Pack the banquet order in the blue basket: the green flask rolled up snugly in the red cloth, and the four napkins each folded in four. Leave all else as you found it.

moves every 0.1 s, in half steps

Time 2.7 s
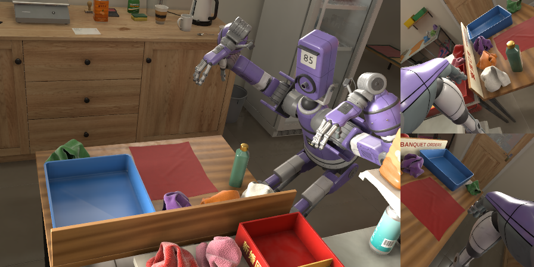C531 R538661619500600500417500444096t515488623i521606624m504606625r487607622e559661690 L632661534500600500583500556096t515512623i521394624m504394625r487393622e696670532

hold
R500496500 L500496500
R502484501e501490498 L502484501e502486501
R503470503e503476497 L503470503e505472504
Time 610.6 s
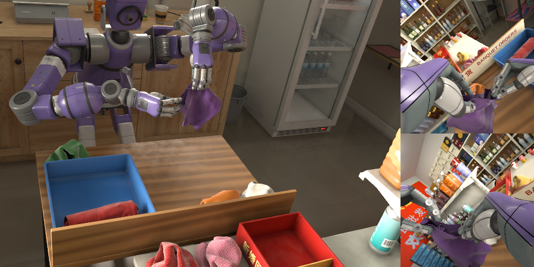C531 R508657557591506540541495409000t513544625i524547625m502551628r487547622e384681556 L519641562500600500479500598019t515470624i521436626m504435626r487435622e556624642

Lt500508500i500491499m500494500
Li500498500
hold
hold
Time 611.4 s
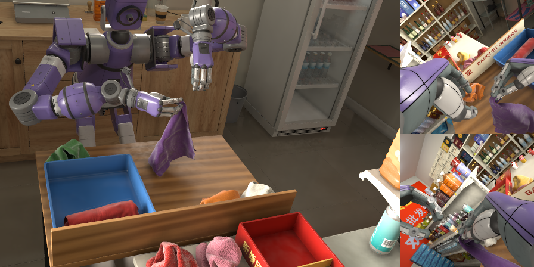C531 R508657557591506540541495409000t513544625i524547625m502551628r487547622e384681556 L519641562500600500479500598029t515475625i521432626m504431626r487432622e556624642

hold
R498498499 L503490503
L507472504e497500492
R496496499 L512460505e496500489
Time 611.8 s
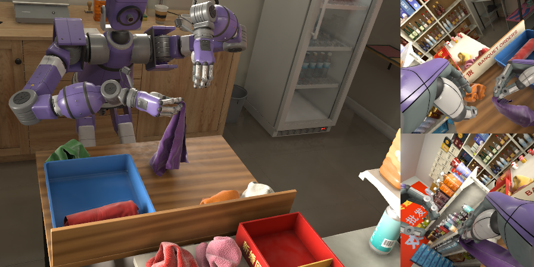C531 R508657557591506540541495409000t513544625i524547625m502551628r487547622e384681556 L520638563500600500479500598029t515475625i521432626m504431626r487432622e555624641

R494494498 L516462506
R494488498499500504500 L522472508499500502500
R494486498498500509500e488456487 L526486512499498504500
R491480495494498516500e483430483 L534498516498498511500
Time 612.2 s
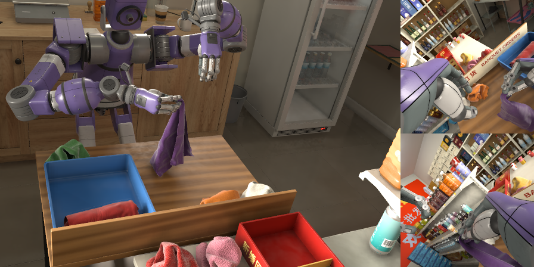C531 R506655557591510540541496409000t513544625i524547625m502551628r487547622e382677555 L525633564498600499479500598029t515475625i521432626m504431626r487432622e556624642

R488474492490498523500 L543508521496496517500
R484468491488498529500 L553514527494496522500
R484462491488496532500 L559520533494496522500
R484460491488496532500 L559524533493496523500
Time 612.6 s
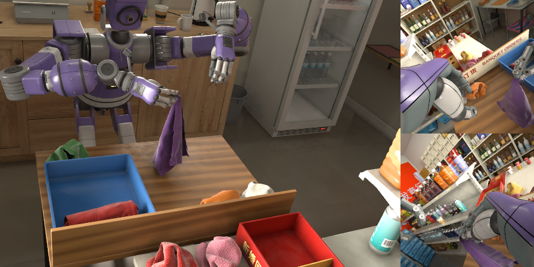C531 R503649555586532541544497410000t513545625i524547625m502551628r487547622e379657552 L535636570483598495476501597029t515475625i521432626m504431626r487432622e561631651

R485458490488498532500 L556528530495494524500
R490462494488498532500e506414505 L549528526496494523500e509522532
R495462496488496532500 L541526520494496522500e509530548
R500464497487496531500 L532526515492496522500e506524545
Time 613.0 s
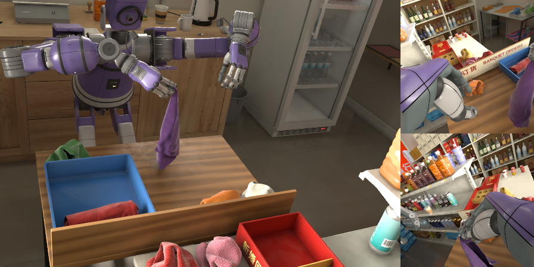C531 R501642553575553538546499411000t513545625i524547625m502551628r487547622e380639553 L544642575467594490472500596029t515475625i521432626m504431626r487432622e564639662

R503468500485496529500 L525528511493498523500
R503470500484494528500 L519528509494498522500
R504472498484494528500 L519530509494498522500
R504472498484494528500 L518530507493498520500
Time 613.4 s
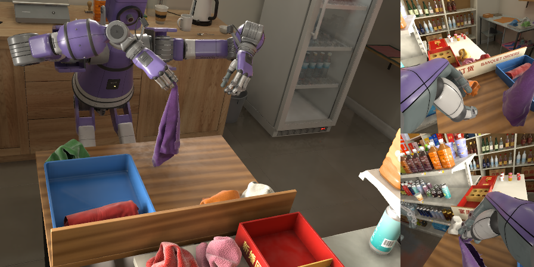C531 R501636553561571534549499413000t513545625i524547625m502551628r487547622e386629555 L548647576453587486471500596029t515475625i521432626m504431626r487432622e565644670

R506472500484494528500 L518532507492496522500
R506472500484494528500 L516534506493496520500
R506474500484496528500 L515534505494498522500
R504474501482496530500 L512534505493498523500
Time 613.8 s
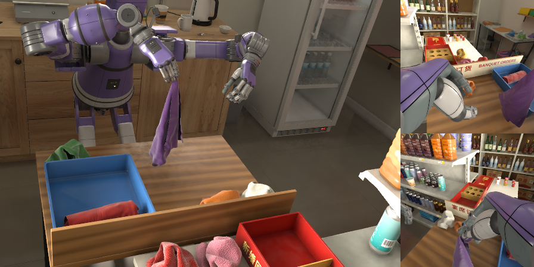C531 R501631552544586526553499415000t513545625i524547625m502551628r487547622e395620558 L550654577440578481469500595029t515475625i521432626m504431626r487432622e564648677

R506478502484494528500e543454524 L510530504493498523500
R506480502484494528500e543460524 L507530504492498522500
R504482501482494527500e548476518 L506530502493498520500
R504484501481496528500e549484516 L502530501493496520500
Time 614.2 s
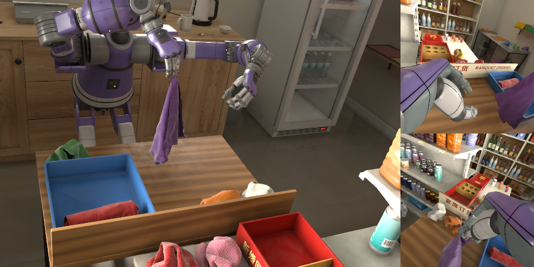C531 R501628552525595517556500417000t513545625i524547625m502551628r487547622e405613562 L551660578429567476468500595029t515475625i521432626m504431626r487432622e564651682

R506484502481496525500e550480519 L500526500494496519500
R507484504481496525500e548482521 L500526500494498519500
R508488507479494527500e548484524 L498528499493498520500
R509488505479494527500 L497528497491496519500
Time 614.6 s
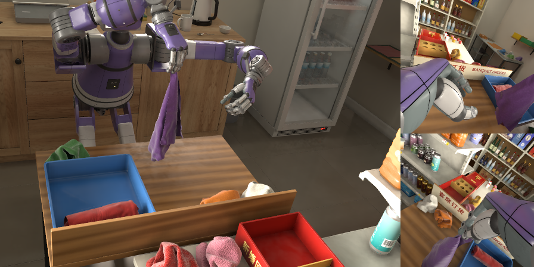C531 R502625553506600504559499420000t513545625i524547625m502551628r487547622e415609566 L551665577421555471466500594029t515475625i521432626m504431626r487432622e563653685

R509490505479494527500 L493526499493496518500
R509490505479494527500 L491524498493498518500
R510490506479496527500 L490526496494498519500
R510492506481496525500 L490526496494498519500
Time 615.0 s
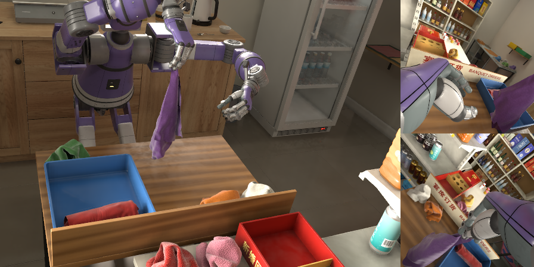C531 R503623553487599489562500422000t513545625i524547625m502551628r487547622e423605573 L549669577416543467464500593029t515475625i521432626m504431626r487432622e562654687

R510494506481494525500 L485524495493496520500
R507496504483496520500 L488518495494496516500
R504498501491498511500 L494508498496498507500
R500500500
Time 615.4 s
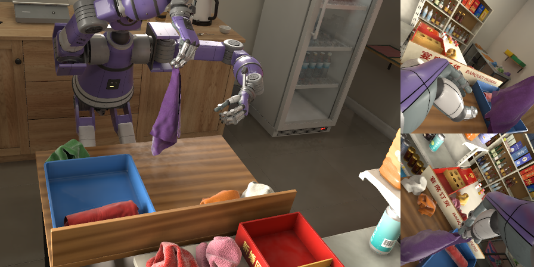C531 R504622553476595480564500423000t513546625i524547625m502551628r487547622e430603578 L547672576413534464462500593029t515475625i521432626m504431626r487432622e562655688

hold
hold
hold
hold
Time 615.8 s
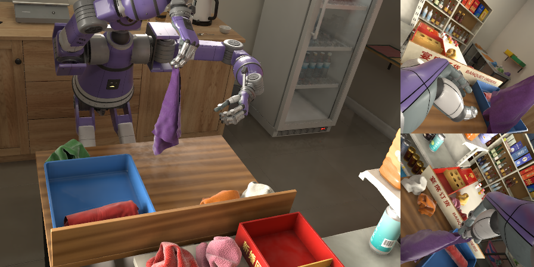C531 R504622553476595480564500423000t513546625i524547625m502551628r487547622e430603578 L547672576413534465462500593029t515475625i521432626m504431626r487432622e562655688

hold
hold
hold
hold
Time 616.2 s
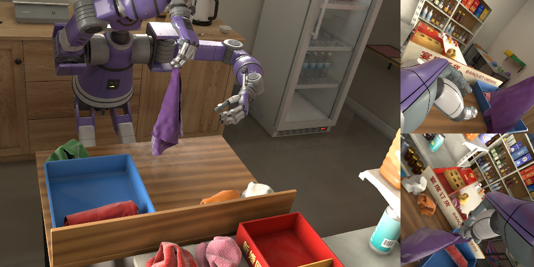C531 R504622553476595480564500423000t513546625i524547625m502551628r487547622e430603578 L547672576413534465462500593029t515475625i521432626m504431626r487432622e562655688

hold
hold
hold
hold
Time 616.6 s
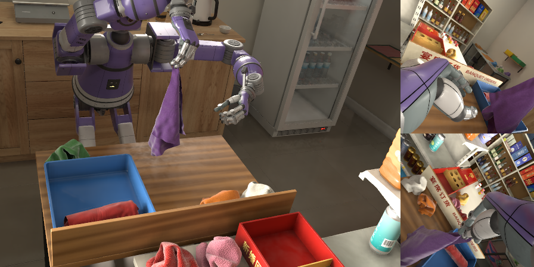C531 R504622553476595480564500423000t513546625i524547625m502551628r487547622e430603578 L547672576413534465462500593029t515475625i521432626m504431626r487432622e562655688

hold
hold
hold
hold
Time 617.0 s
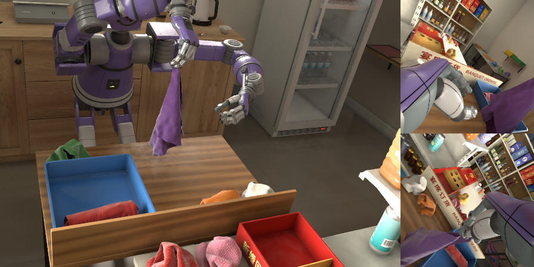C531 R504622553476595480564500423000t513546625i524547625m502551628r487547622e430603578 L547672576413534465462500593029t515475625i521432626m504431626r487432622e562655688

hold
hold
hold
hold
hold
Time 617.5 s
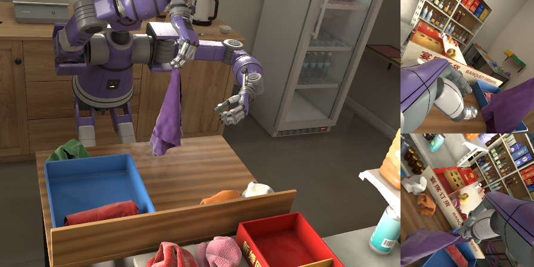C531 R504622553476595480564500423000t513546625i524547625m502551628r487547622e430603578 L547672576413534465462500593029t515475625i521432626m504431626r487432622e562655688

hold
R500500500500490500500 L495502496502502501500
R497500500500478500500 L489502491502504501500
R496500499500474500500 L488500487502506501500
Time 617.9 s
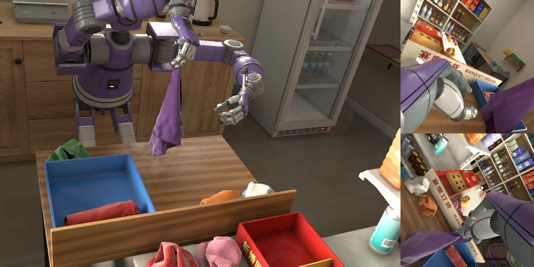C531 R504622553478595478570500428000t513546625i524547625m502551628r487547622e428603576 L546672575412534466464499593029t515475625i521432626m504431626r487432622e562655687

R496500499500474500500 L488500487502506501500
R497500500500474500500 L488500490503506503500
R497500500500474500500e476504485 L488500490503506503500
R496500499501474498500 L488500490
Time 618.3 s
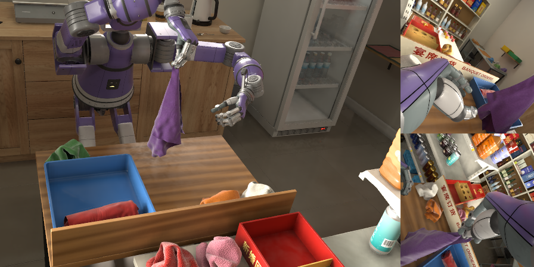C531 R504622553482595474582500442000t513546625i524547625m502551628r487547622e423605572 L543672573410533470468497595029t515475625i521432626m504431626r487432622e563655683

R496500499502474501500 L488500490502504501500
R496500499502474501500 L488502490503506500500
R497500500500474500500 L489500488503506500500
R496500499501474498500 L489500488502506501500
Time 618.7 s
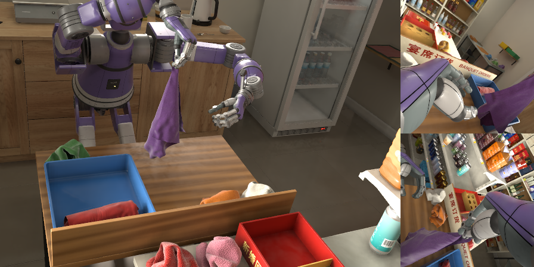C531 R503622553487595472591500459000t513546625i524547625m502551628r487547622e419607569 L541672571409534474471495596029t515475625i521432626m504431626r487432622e564656680

R496500499500474500500 L489500488502504501500
R496500499500474500500 L486500488503504503500
R497502500500474500500 L488500490503504503500
R497500500501474498500 L488500490502506501500
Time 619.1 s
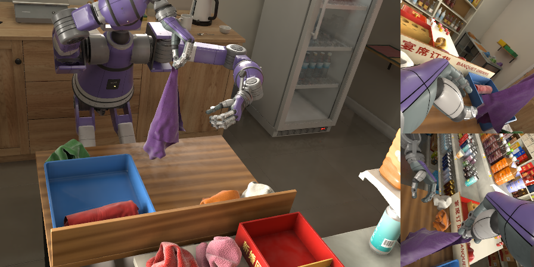C531 R502622553493595470597500476000t513546625i524547625m502551628r487547622e417610566 L538672569408532478474493596029t515475625i521432626m504431626r487432622e565656676

R496500499500474500500 L489500488502506501500
R496500499500474500500e489508491 L489502488502506501500
R496500499500474500500 L488500490502506501500
R497500497500476500500 L488500490502504501500
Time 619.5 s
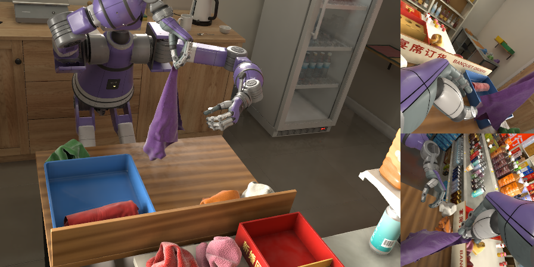C531 R502622553499595469600500495000t513546625i524547624m502551628r487547622e414612564 L536672566407532482479492597029t515475625i521432626m504431626r487432622e565656672

R497500497502474501500 L488500490503504503500
R497500500502474501500 L488502487504504501500
R496500499500474500500 L489502488503506500500
R496500499500474500500 L488500490502506501500
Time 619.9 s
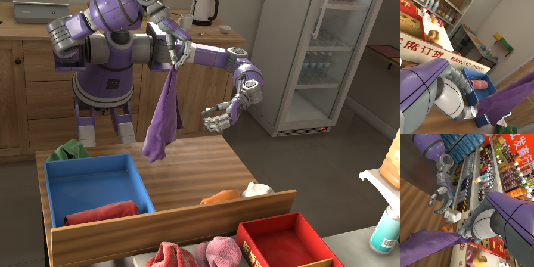C531 R501622552504595469599500513000t513546624i524547624m502551628r487547622e414616562 L533673564406532486482490598029t515475625i521432626m504431626r487432622e565657669

R496500499500474500500 L488500490502506501500
R496502499500474500500 L488500490502504501500
R497500497500474500500 L488500487502504501500
R497500497500474500500 L488500487503504503500
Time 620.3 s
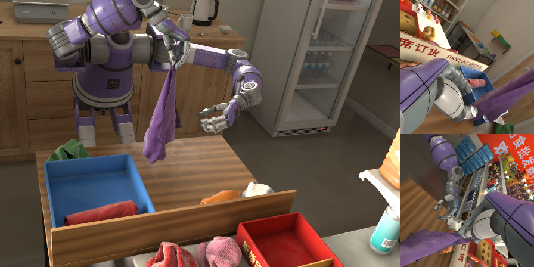C531 R501622552509595470596500529000t513546624i524547624m502551628r487547622e415618560 L531672562405531489485489598029t515475625i521432626m504431626r487432622e565657665

R497500500500476500500 L488502490503506503500
R497500500500486500500
R500500500500494500500 L498500499
hold
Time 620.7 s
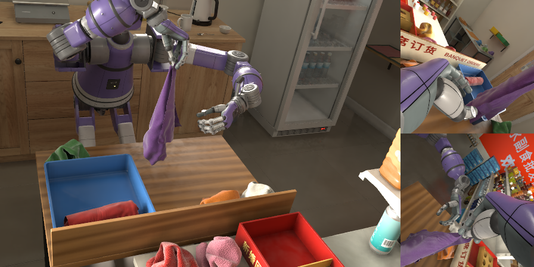C531 R500622552513595472591500542000t513546624i524547624m502551628r487547622e416620560 L529673561405530493489487599029t515475625i521432626m504431626r487432622e565658662

hold
hold
hold
hold
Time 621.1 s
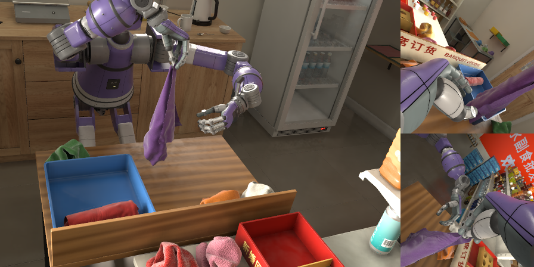C531 R501622552513595472591500542000t513546624i524547624m502551628r487547622e416620560 L529672561405530493488487599029t515475625i521432626m504431626r487432622e565657662

hold
hold
hold
hold
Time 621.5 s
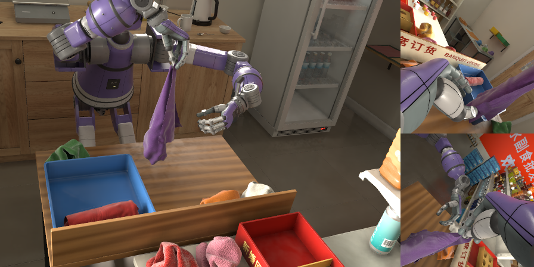C531 R501622552513595472591500542000t513546624i524547624m502551628r487547622e416620560 L529672561405530493488487599029t515475625i521432626m504431626r487432622e565657662

hold
hold
hold
hold
L488504490502510501500e498516472
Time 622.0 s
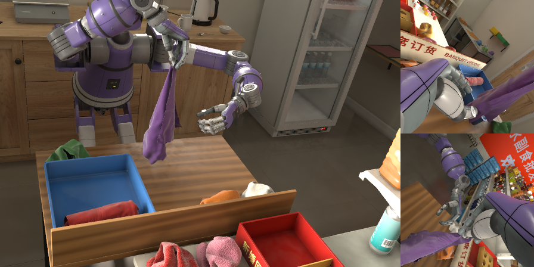C531 R501622552513595472591500542000t513546624i524547624m502551628r487547622e416620560 L529672561405530493489487599029t515475625i521432626m504432626r487432622e565657662

L475508481502520501500e495526448
L468512475503524503500e491528440
L472508478502524504500e489526440
L473508482502526504500e484530439
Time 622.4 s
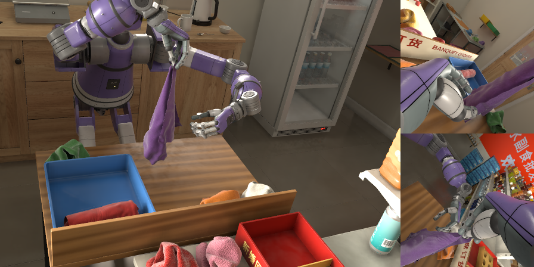C531 R501622552513595472591500542000t513546624i524547624m502551628r487547622e416620560 L523674557404527510506486599029t515475625i521432626m504432626r487432622e564663651

L473508485503524503500e483526443
L476508487502514501500e487520463
L478508492e493516483
L479508497e497514497
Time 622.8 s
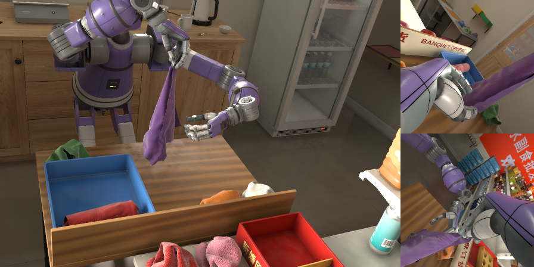C531 R501622552513595472591500542000t513546624i524547624m502551628r487547622e416620560 L518676555405527519515485598029t515475625i521432626m504431626r487432622e561667643

L477506499500500500500e498510499
L479506500e499510504
L479506503e500506506
L479506506
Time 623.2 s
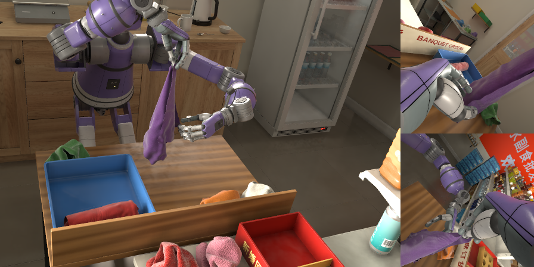C531 R501622552513595472591500542000t513546624i524547624m502551628r487547622e416620560 L514677555405527519515485598029t515475625i521432626m504431626r487432622e561669644

L481504510
L481504513
L484504512
L489504506
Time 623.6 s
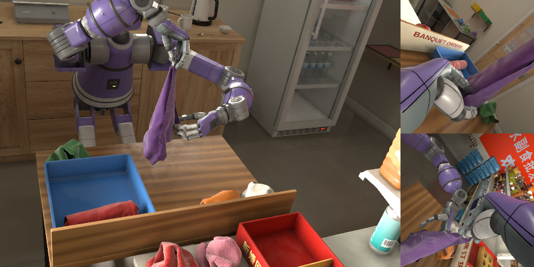C531 R501622552513595472591500542000t513546624i524547624m502551628r487547622e416620560 L510678557405526519515485598029t515475625i521432626m504432626r487432622e561670646

hold
L499500502
hold
hold
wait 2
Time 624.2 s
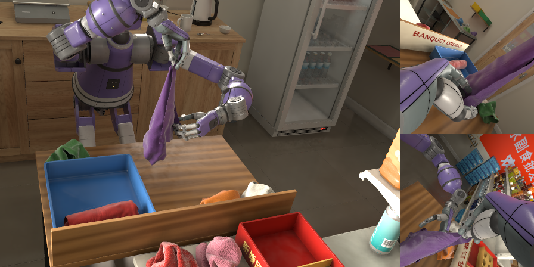C531 R501622552513595472591500542000t513546624i524547624m502551628r487547622e416620560 L510678558405526519515485598029t515475625i521432626m504432626r487432622e562670647

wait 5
Lt500498500i500502500m500502500r500502500
Lt500494500i500506500m500506500r500506500
Lt500494500
Lt500495500i500506500m500506500r500506499
Lt500495500i500506500m500506500r500506499
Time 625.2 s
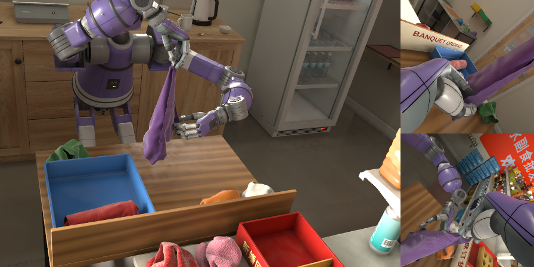C531 R501622552513595472591500542000t513546624i524547624m502551628r487547622e416620560 L510678558405526519515485598016t515469625i521438626m504438626r487438622e562670647

Lt500495500i500506500m500506500r500506500
Lt500495500i500506500m500506500r500505500
Lt500495500i500506500m500506500r500505500
Lt500495500i500507500m500506500r500505500
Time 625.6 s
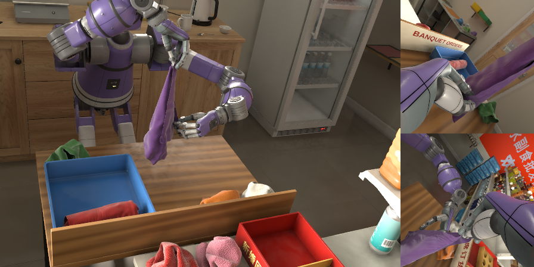C531 R501622552513595472591500542000t513546624i524547624m502551628r487547622e416620560 L510678558405526519515485598003t515463625i521445626m504445626r487445622e562670647

Lt500495500i500507499m500506500r500505500
Lt500495500i500506498m500506499r500505500
Lt500493499r500505500
Lt500493499i500503499m500502499
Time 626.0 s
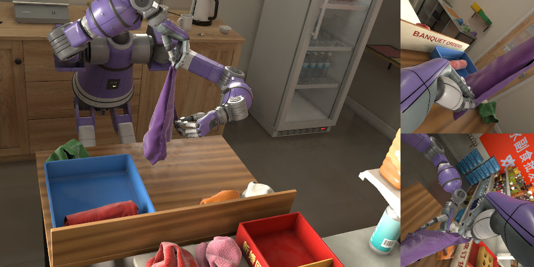C531 R501622552513595472591500542000t513546624i524547624m502551628r487547622e416620560 L510678558405526519515485598000t515462626i521449626m504451626r487451622e562670647

Lt501489496i499506498m500503498
Lt501483493i498510496m501505497
Lt502479492i498513495m501507497
Lt502479492m501506497
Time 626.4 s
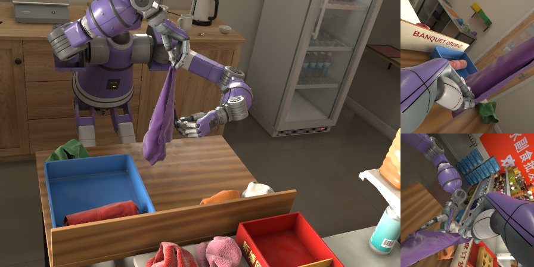C531 R501622552513595472591500542000t513546624i524547624m502551628r487547622e416620560 L510678558405526519515485598000t515460625i520449626m504452625r487453622e562670647

hold
hold
hold
hold
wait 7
